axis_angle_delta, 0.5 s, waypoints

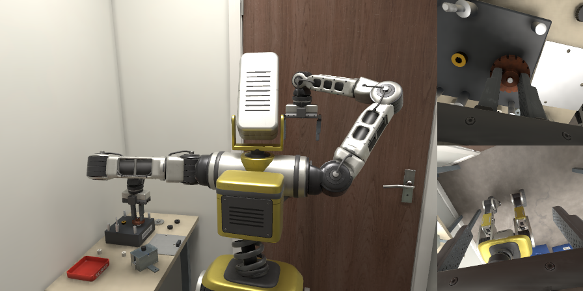R 322 -113 465, 0 0 -100, 0 -100 0, 110. L 231 558 100, 0 0 -100, 6 -100 0, 23. Base. Camera -868 -159 707, 93 29 -23, 29 -96 -2

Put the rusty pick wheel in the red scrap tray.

right position: 0.0 0.0 0.0
left position: -3.2 0.7 3.1; rotation: 0.01 -0.04 1.00 3.5; gripper: 0.0
base: 0.0 0.0 0.0
